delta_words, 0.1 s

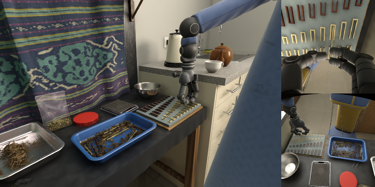R 228 336 766, 4 100 -4, 71 0 70, 4, tips 0 -14 158, 15 13 160, -15 13 160. Base. Camera 385, -1 34 94, 100 4 0

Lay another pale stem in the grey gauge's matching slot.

R left 47 up 9 near 31 tipnear 1 ccw 1 tipright 1 open 1t500500500i500500500m500500500 B500500500
